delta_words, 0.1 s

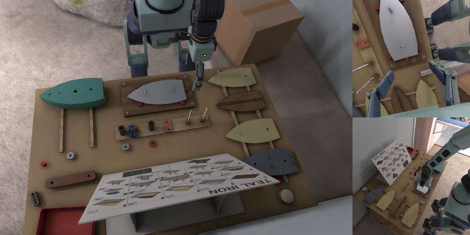R 109 657 517, -1 100 0, -19 0 98, 105. Base. Camera 747, 7 89 46, 100 -7 0

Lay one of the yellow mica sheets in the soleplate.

R right 53 up 3 away 15 tipaway 0
